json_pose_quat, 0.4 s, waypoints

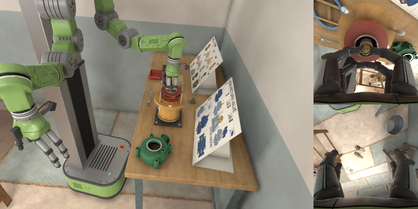R 203 -590 304, 0 0 -100, 99 -17 0, 126, tips 18 -74 147, 18 74 147, -18 74 147, -18 -74 147. L 495 5 213, -6 -3 -100, 43 -90 1, 15, tips 18 16 131, 18 -16 131, -18 -5 127, -18 6 128. Base. Camera 619 -922 836, -15 77 -62, 97 23 5
{"right": {"position": [0.203, -0.590, 0.304], "rotation": [0.002, -0.765, -0.644, 0.000], "gripper": 0.126, "thumb": [0.018, -0.074, 0.147], "index": [0.018, 0.074, 0.147], "middle": [-0.018, 0.074, 0.147], "ring": [-0.018, -0.074, 0.147]}, "left": {"position": [0.495, 0.005, 0.213], "rotation": [0.010, 0.975, 0.221, -0.032], "gripper": 0.015, "thumb": [0.018, 0.016, 0.131], "index": [0.018, -0.016, 0.131], "middle": [-0.018, -0.005, 0.127], "ring": [-0.018, 0.006, 0.128]}, "base": [0.000, 0.000, 0.000]}

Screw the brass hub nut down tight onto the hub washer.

{"right": {"position": [0.204, -0.589, 0.304], "rotation": [0.000, -0.765, -0.644, -0.004]}, "left": {"position": [0.495, 0.021, 0.213], "rotation": [-0.008, 0.971, -0.237, -0.032], "gripper": 0.001, "thumb": [0.018, 0.004, 0.125], "index": [0.018, 0.001, 0.121], "middle": [-0.018, 0.003, 0.123], "ring": [-0.018, -0.001, 0.123]}}
